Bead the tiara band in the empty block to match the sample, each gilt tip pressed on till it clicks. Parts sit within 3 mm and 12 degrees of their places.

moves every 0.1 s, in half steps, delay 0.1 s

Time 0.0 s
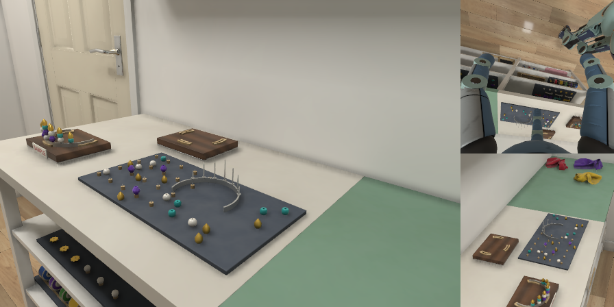C521 R412516288499600500444499583142t500418647i571541647m429541647e347407323

hold
B501499500
B502496502
B505492504
B508488505
B510485507
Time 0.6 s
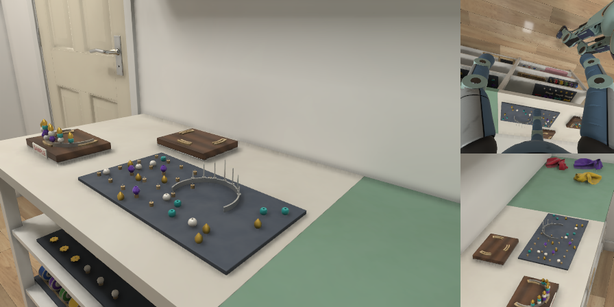C521 R413516288499600500443499582142t500418647i571541647m429541647e348407322

B512482509
B515478510
B517474512
B518472513
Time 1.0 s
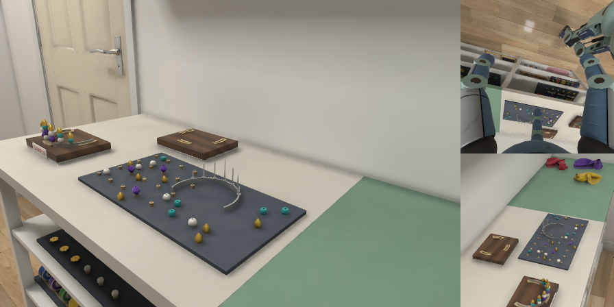C521 R423516287499600500441499581142t500418647i571541647m429541647e358407319

B520470514
B522468515
B523466516
B524464517
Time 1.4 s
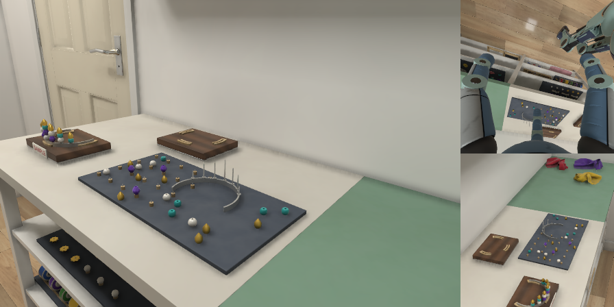C521 R440516285499600500438499578142t500418647i571541647m429541647e373407315

B525463517
B525463517
B526462518
B526462518
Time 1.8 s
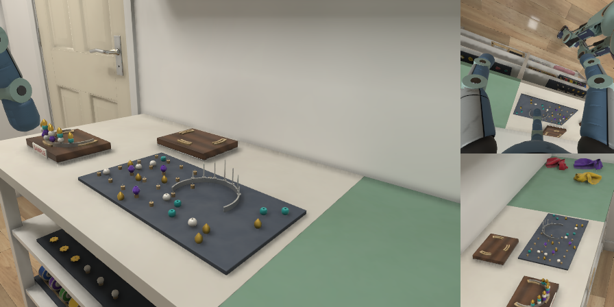C521 R460516285499600500434499575142t500418647i571541647m429541647e391407311

B525463518
B524464517
B523465516
B523466516
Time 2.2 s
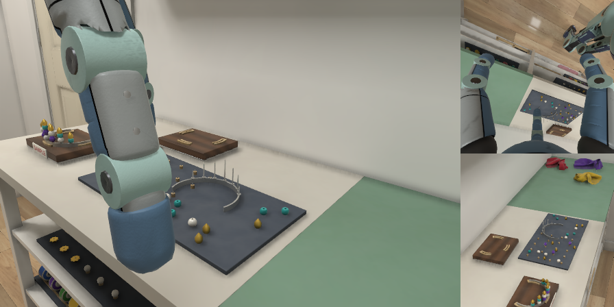C521 R481516286499600500430499571142t500418647i571541647m429541647e411407308

B522468515
B519471513
B518473513
B516476511
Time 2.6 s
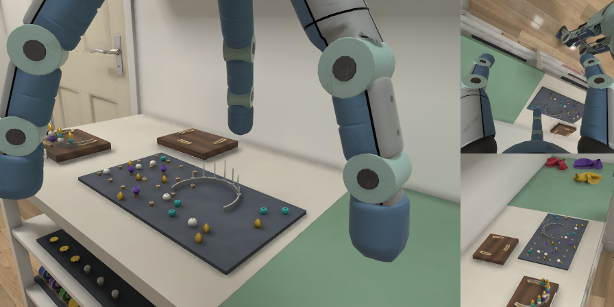C521 R499516287499600500427499568142t500418647i571541647m429541647e428407306

B514479509
B511483508
B509486507
B507490505
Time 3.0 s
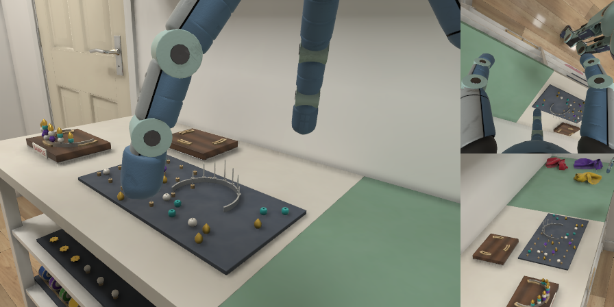C521 R511516288499600500424499566142t500418647i571541647m429541647e439407306

B504494503
B502497501
hold
hold
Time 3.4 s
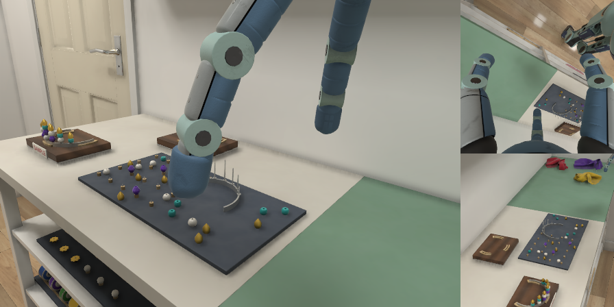C521 R515516289499600500424499565142t500418647i571541647m429541647e443407305

hold
R499512513500512500500t500503500i498499500m502499500
R495526528500528497500t500507502i491495503m509495503
R492536545500540497500t500504500i496498500m504498500
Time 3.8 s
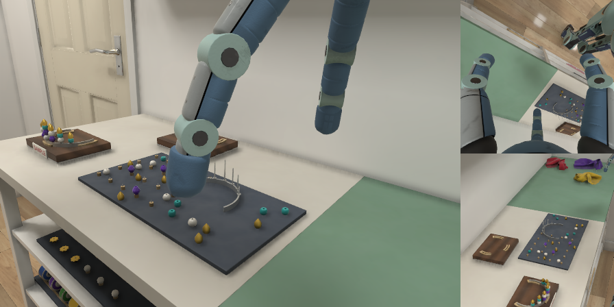C521 R514517290499600500426499568142t500419647i570540647m430540647e443407306

R491542561500548500500t500507502i491495503m509495503
R490548577501554501500t500518503i477487504m523487504
R489546589501556499500t500501499i500500498m500500498
R486542595501556499500t500497497i505503496m495503496
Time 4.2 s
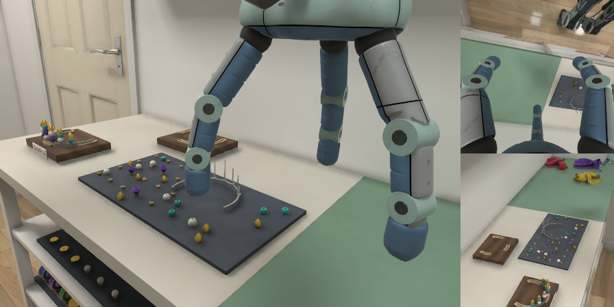C521 R513526303500600500454500589119t500430649i558533650m442533650e445408309

R485538596503554500500t500495497i509505496m491505496
R485536596503550500500t500502499i501500498m499500498
R486532598503546500500t500510501i489494501m511494501
R488528599503542500500t500523501i473484500m527484500
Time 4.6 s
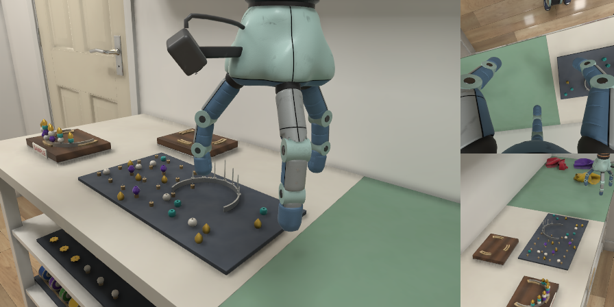C521 R509535324500600499493501600124t500430647i561535647m439535647e448410316

R486524601503540500500t500504499i497498499m503498499
R486524601503540500500t500496499
R486522601503538500500t500495499i508505499m492505499
R485520602503536500500
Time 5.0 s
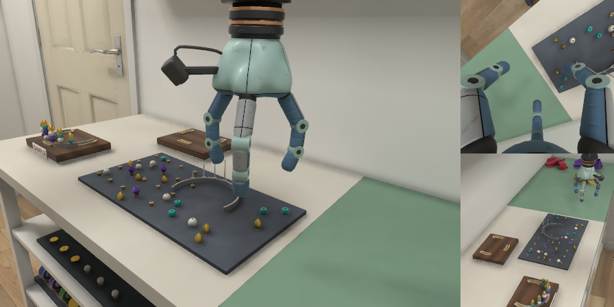C521 R506541346500600499524501597101t500439647i550528647m450529647e451414325

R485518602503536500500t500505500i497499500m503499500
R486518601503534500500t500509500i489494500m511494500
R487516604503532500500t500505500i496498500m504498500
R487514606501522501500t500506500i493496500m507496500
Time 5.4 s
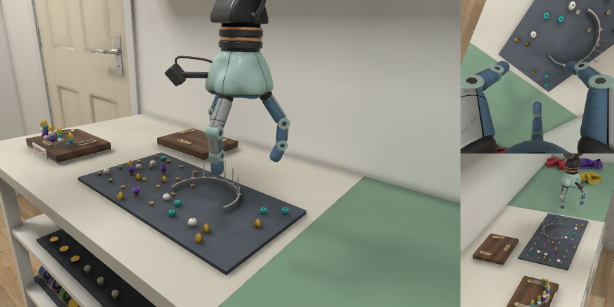C521 R503545368500600499549501587097t500443647i549528647m451528647e453419336

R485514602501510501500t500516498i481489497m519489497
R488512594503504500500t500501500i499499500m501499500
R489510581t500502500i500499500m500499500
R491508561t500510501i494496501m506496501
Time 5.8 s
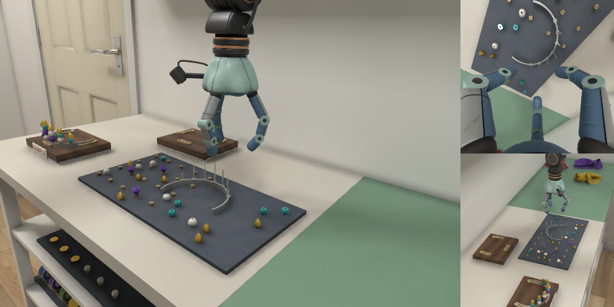C521 R500548390500600499559501581068t500455646i535521646m465521646e454425347

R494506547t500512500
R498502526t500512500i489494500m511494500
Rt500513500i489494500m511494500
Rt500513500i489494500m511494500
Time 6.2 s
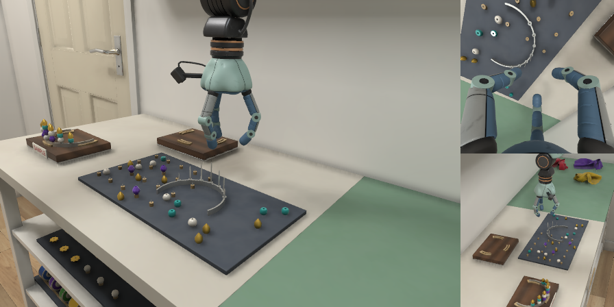C521 R498550400500600500559500581054t500464647i530517647m470517647e454429352

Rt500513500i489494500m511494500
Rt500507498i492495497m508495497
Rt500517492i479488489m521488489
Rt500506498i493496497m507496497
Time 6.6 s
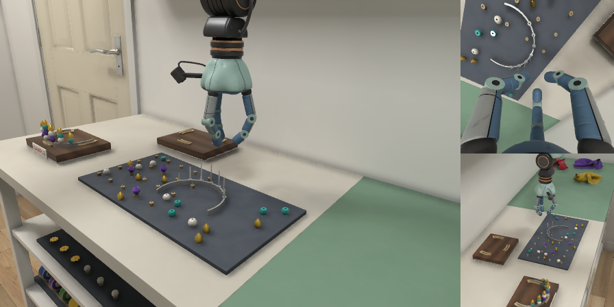C521 R498550400500600500559500581025t500479647i518510646m482510646e454429352

R497504500t500513494i485491491m515491491
R487524496t500496503i504502504m496502504
R479544491t500504499i494497498m506497498
R474554489500498500500t500492505i509506506m491506506
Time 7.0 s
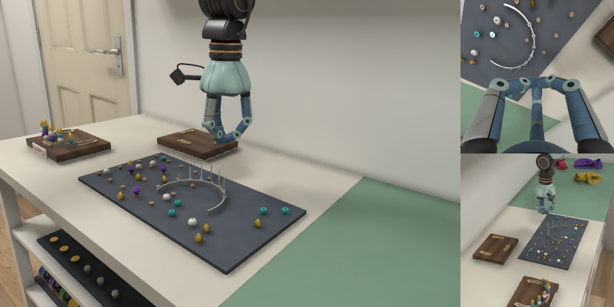C521 R497552400500600500559500581000t500490642i507503641m493503641e454430352

R474556489
R484556493t500493503
R497552497
R500542500
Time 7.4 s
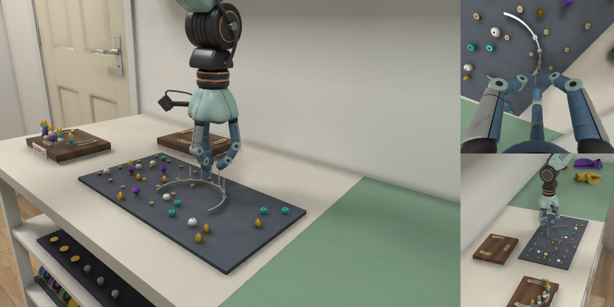C521 R492564398500600500558500582017t500483647i514508646m486508646e455434356

R500530500
R500520500
R500516500
R500512500
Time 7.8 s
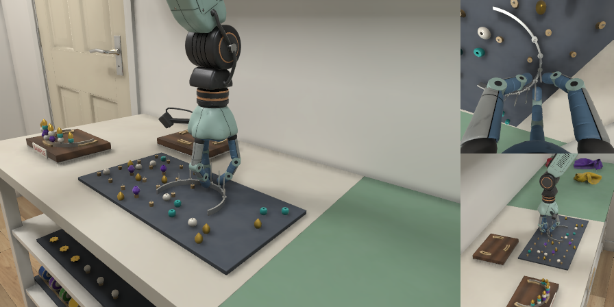C521 R493571398500600500558500581020t500482647i515509647m485509647e458438358

R500506500
Rt500505500i496498500m504498500
hold
Rt500505500i496498500m505497500
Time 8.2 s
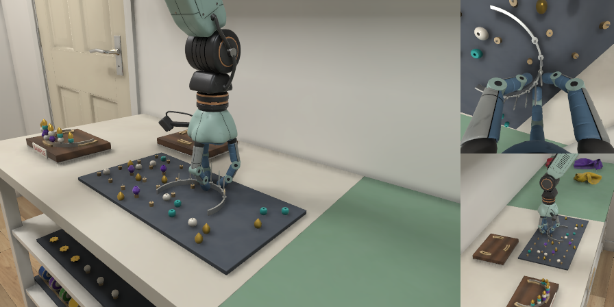C521 R492572398500600500558500581018t500483647i515509647m485509647e458439359

Rt500505500i495497500m505497500
Rt500505500m505497500
Rt500499500i495497500m503499500
Rt500503498i497498498m503498498
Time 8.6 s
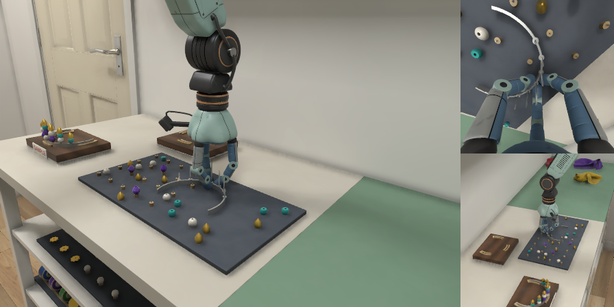C521 R492572398500600500558500581008t500488647i510506647m490506647e458439359

Rt500507496i492495495m508495495
Rt500513494i488493492m513492492
Rt500513494i488492492m513491492
Ri492493494m509492493
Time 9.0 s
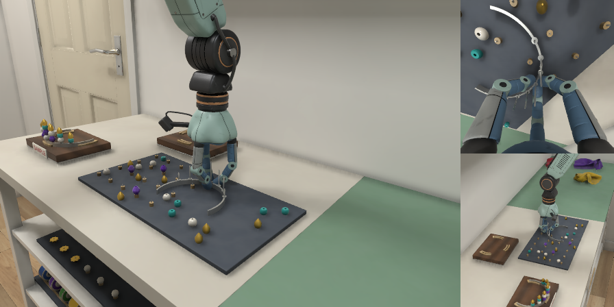C521 R492573398500600500558500581000t500489646i505504645m495504645e458439359

hold
Ri491493494m509493493
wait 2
R500488500t500510495m510492493
R500474503500496500500
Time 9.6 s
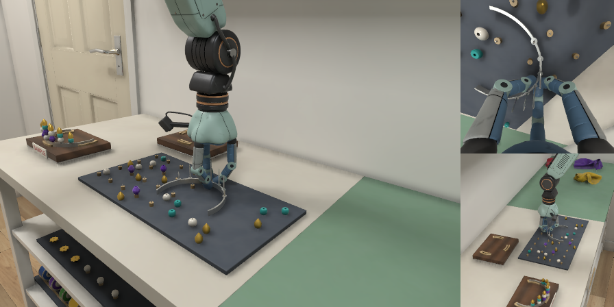C521 R492573398500600500558500581000t500490646i504504644m496504645e458439359

R497462509500484500500
R493458519500470500500
R489466531500452500500
R484480540500440500500
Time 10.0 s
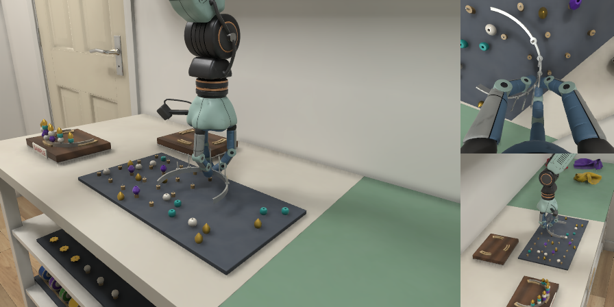C521 R492565400500600500548500588000t500490646i504504644m496504645e456435357

R484486543501434499500
R485490541501434499500
R485492541500434500500
R482494541500434500500
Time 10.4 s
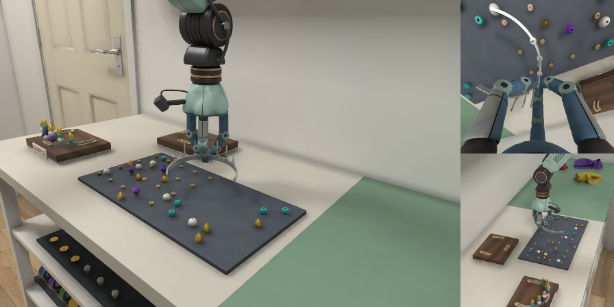C521 R489562409500600501501499600000t500490646i504504644m496504645e453435360

R484496543501434501500
R485496541501434501500
R484496543503434500500
R484496543501434499500
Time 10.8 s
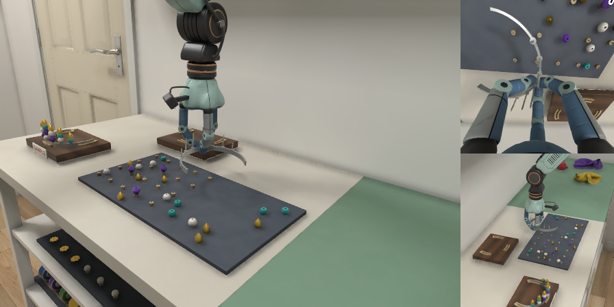C521 R485561418499600502453498588000t500490646i504503644m496504645e451438363

R485496541500434500500
R485498541500434500500
R485500541501434501500
R484498543501432501500
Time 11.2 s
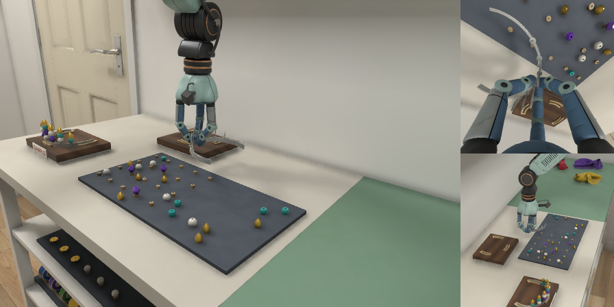C521 R482560427497600501416497555000t500490646i504503644m496504645e449442368

R484498543500434500500
R484500543500434500500
R485502541501436501500
R484502543501434501500
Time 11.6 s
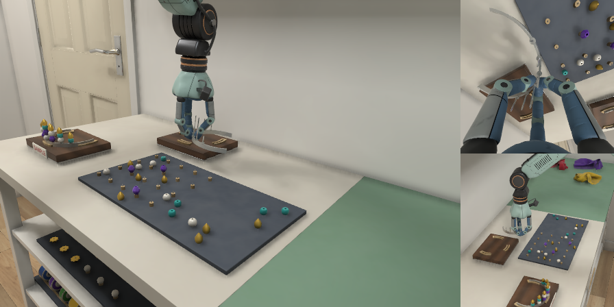C521 R478560436496600500400496507000t500490646i504503644m496504645e448447373

R484502543500434500500
R485502541500434500500
R484504543500434500500
R485508541500436500500
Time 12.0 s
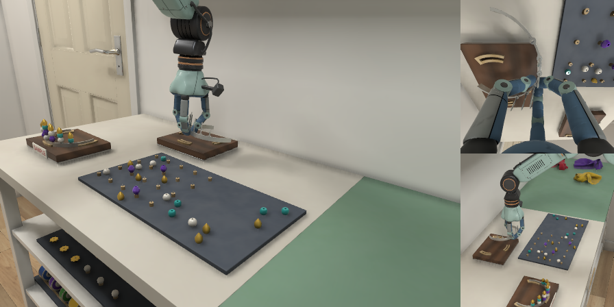C521 R475561446495600497409495458000t500490646i504503644m496504645e446455378

R487512534500446500500
R489514529500458500500
R495510514501476499500
hold
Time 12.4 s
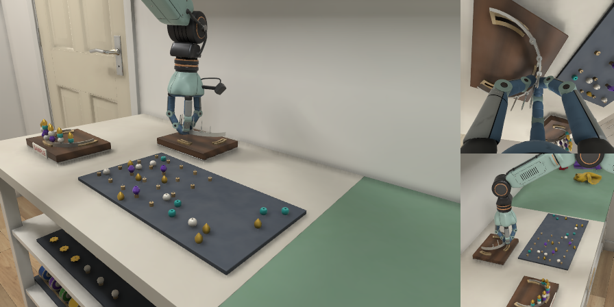C521 R472563453496600495434494425000t500489646i504503644m496504645e444464383

hold
hold
R499504496501504501500
R498510493501506504500
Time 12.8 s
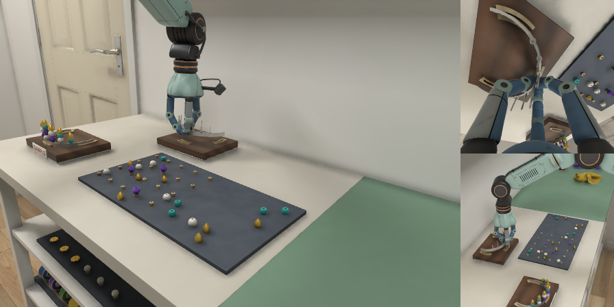C521 R471564454497600496437495423000t500489646i504503644m496504645e444463383

R498510493
R500508497
R500506500
hold
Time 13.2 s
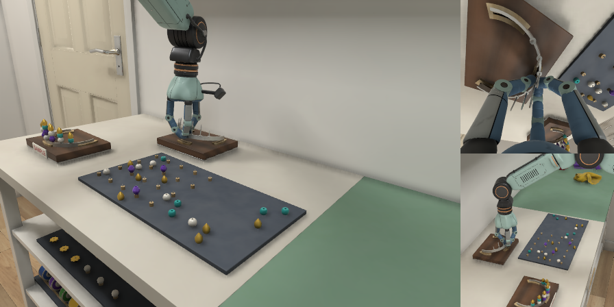C521 R471565453495600496435494424000t500489646i504503644m496504645e444464383

R500502500
R499502501
R499504501
R500506500
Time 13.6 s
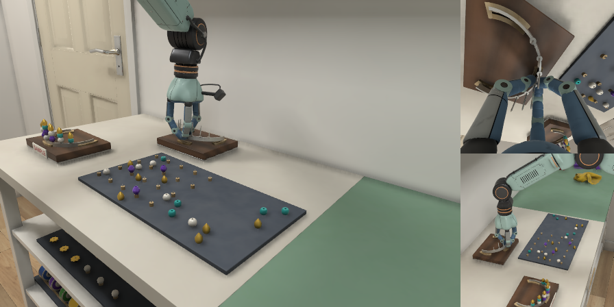C521 R471566453495600496435494424000t500490646i504503644m496504645e445464383

R500506500
R500506500
hold
hold
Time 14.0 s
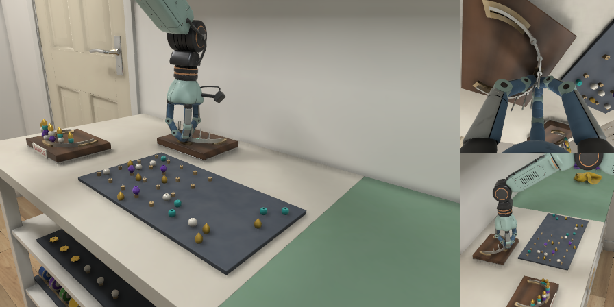C521 R471568453495600497435494424000t500489646i504503644m496504645e445465383

hold
Rt500505498i495497497m505496497
Rt500501500i499500500m501500500
Rt500498500i502501500m498501500
Rt500496500i504502500m496502500
Rt500494499i506503500m494503499
Rt500493499i507503501m493503500
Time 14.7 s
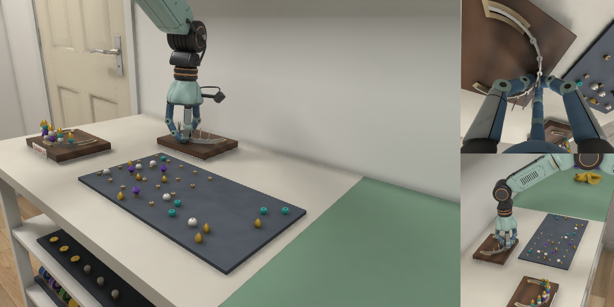C521 R471568453495600497435494424004t500487647i506505645m493505646e445465383

Rt500497500i506503502m494502501
Rt500500501i505502502
Ri503501501m498501501
hold
